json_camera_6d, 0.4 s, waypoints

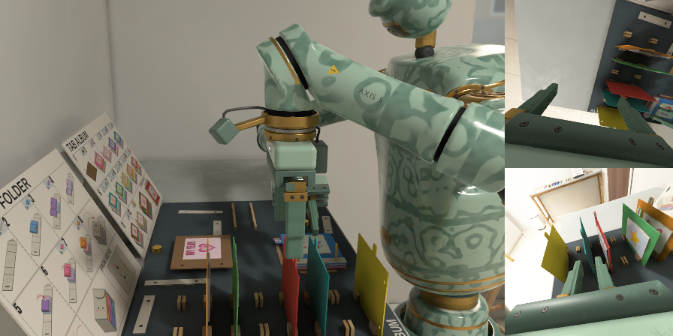R 100 114 935, 4 68 -73, -100 4 -3, 24. L 45 78 643, 0 96 27, -6 -27 96, 110. Base. Camera 1266, 0 -96 -26
{"right": {"position": [0.100, 0.114, 0.935], "rotation": [-0.008, -0.731, -0.682, -0.999, 0.036, -0.027], "gripper": 0.024}, "left": {"position": [0.045, 0.078, 0.643], "rotation": [-0.998, 0.014, -0.060, -0.061, -0.270, 0.961], "gripper": 0.110}, "base": [0.000, 0.000, 0.000]}

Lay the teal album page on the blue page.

{"right": {"position": [0.104, 0.134, 0.910], "rotation": [0.030, -0.751, -0.660, -0.997, 0.020, -0.068], "gripper": 0.024}, "left": {"position": [0.045, 0.078, 0.642], "rotation": [-0.998, 0.014, -0.059, -0.061, -0.271, 0.961], "gripper": 0.110}, "base": [0.000, 0.000, 0.000]}
